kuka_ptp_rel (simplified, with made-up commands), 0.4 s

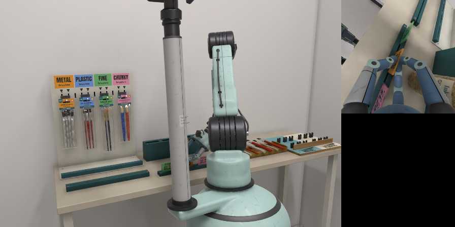R joints 35 27 133 53 56 -80, 298 -31 946, 9 70 -71, 100 -6 6, 0, tips 0 -10 146, 6 4 146, -6 4 145. Torso joints 302. Base. Camera -741 577 1410, 87 -44 -20, -46 -89 -1

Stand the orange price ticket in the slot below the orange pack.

PTP_REL {A1 0.12, A2 -1.68, A3 0.21, A4 -0.85, A5 0.91, A6 1.35}
GRIP(9.6)
SET_middle({middle_x 1.7, middle_y -0.8, middle_z -1.1})
